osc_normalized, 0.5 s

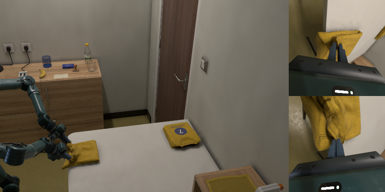R 538 -70 839, 60 21 -77, 79 -1 61, 2. L 537 84 835, 60 -20 -77, 79 -2 62, 7. Base. Camera 620 -1454 2077, 22 83 -51, 97 -24 3

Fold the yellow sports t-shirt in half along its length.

[-0.014, -0.002, -0.105, 0.000, 0.000, 0.000, 0.97, -0.017, 0.004, -0.093, 0.000, 0.000, 0.000, 0.86, 0.000, 0.000, 0.000]
